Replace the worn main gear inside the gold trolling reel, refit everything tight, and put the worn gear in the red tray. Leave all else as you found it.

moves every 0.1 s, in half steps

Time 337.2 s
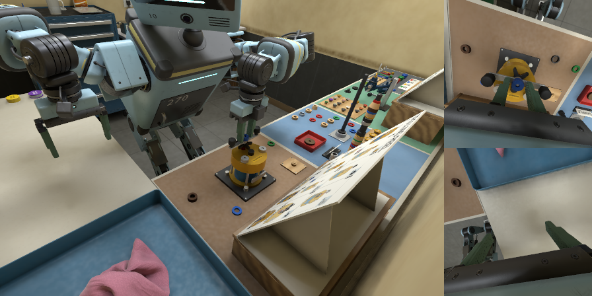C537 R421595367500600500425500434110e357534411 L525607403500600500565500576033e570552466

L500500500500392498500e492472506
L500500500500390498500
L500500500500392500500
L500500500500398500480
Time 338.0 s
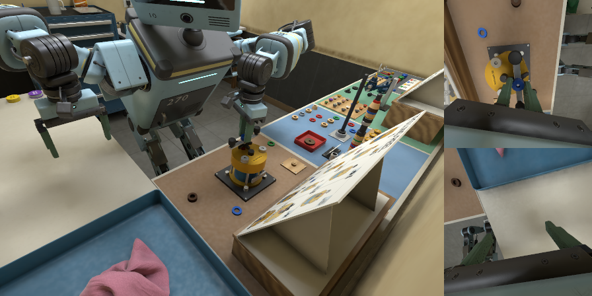C537 R421595367500600500425500434110e357534410 L525607403500600500460500591024e568545467

L500500502500548500500
L500500502500588500500
L500500502500606500500
L500500502500612500500
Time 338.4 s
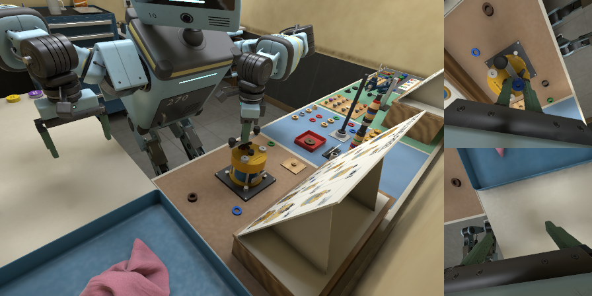C537 R421595367500600500425500434110e356534411 L525607403500600500514500599024e569549466

L500500502500610500500
L500500502500610502500e504516496
L500500502502612502500
L500500502500610500500
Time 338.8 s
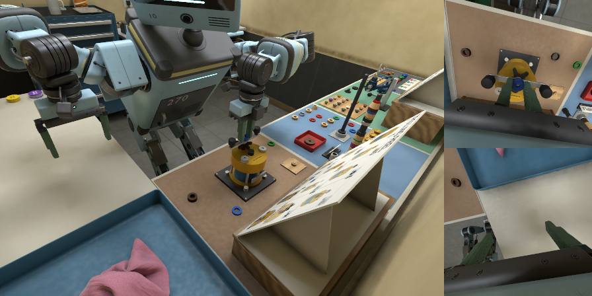C537 R421595367500600500425500434110e357534411 L525607403500600500583500555024e570553465

L500500502500610500500
L500500502500610502500
L500500502500610502500
L500500502500610500500e502516496
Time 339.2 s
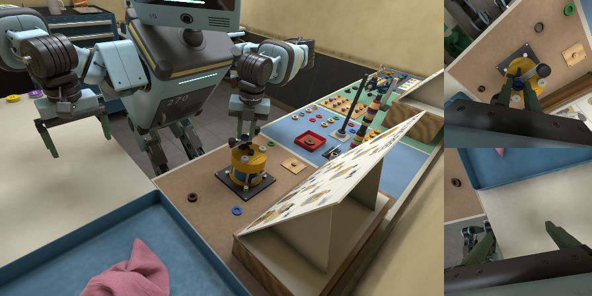C537 R421595367500600500425500434110e357534411 L525607403500600500597500475024e571558464

L500500502500610500500
L500500502502610500500
L500500502502608500500e500508498
L500500502500610502500
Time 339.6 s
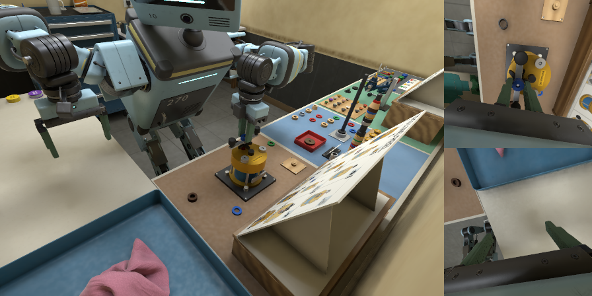C537 R421595367500600500425500434110e357534411 L525607403500600500547500412024e572561464

L500500502502610502500
L500500502502610500500
L500500502500610500500
L500500502500608500500
